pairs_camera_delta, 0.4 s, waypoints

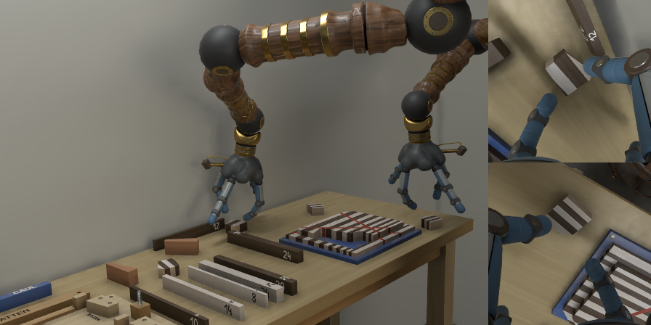R 521 105 1816, 17 93 33, -88 30 -36, 64, tips 0 -42 179, 142 0 161, 0 42 179, -146 0 158. L -23 145 1859, -14 94 30, -87 -26 42, 52, tips 0 36 179, 144 0 159, 0 -36 179, -144 0 160. Base. Camera 590, -4 -98 -21

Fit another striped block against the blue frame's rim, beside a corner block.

R: position x=+18 y=+24 z=+13 rotation rx=+0.8 ry=+4.8 rz=+0.9 grip=+1 thumb thumb_x=+0 thumb_y=+0 thumb_z=+0 index index_x=+3 index_y=+0 index_z=-3 middle middle_x=+0 middle_y=+0 middle_z=+0 ring ring_x=+0 ring_y=+0 ring_z=+0 | L: position x=+0 y=+1 z=+0 grip=-1 thumb thumb_x=+0 thumb_y=+0 thumb_z=+0 index index_x=+3 index_y=+0 index_z=-2 middle middle_x=+0 middle_y=+0 middle_z=+0 ring ring_x=-3 ring_y=+0 ring_z=-3 | base forward=+0 left=+0 turn_left=+0.0
